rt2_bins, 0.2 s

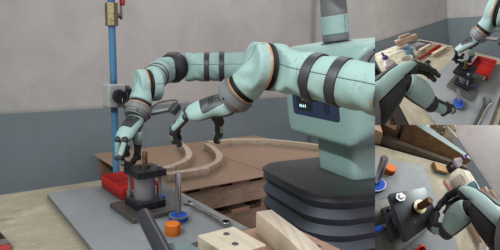R 551 -42 113, -1 0 -100, 73 68 -1, 3, tips 15 28 90, 16 49 92, 6 37 58. L 448 129 200, -11 -56 -82, -98 20 0, 60, tips 12 -3 105, 20 -75 105, 6 -76 105. Base. Camera 705 865 346, -30 -94 -15, -95 31 0

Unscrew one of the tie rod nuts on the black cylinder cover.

0 128 128 128 128 128 190 255 128 128 128 128 128 128 128 128 128 128 128 128 128 128 128 64 128 128 128 128 128 128 128 128 128 128 128 128
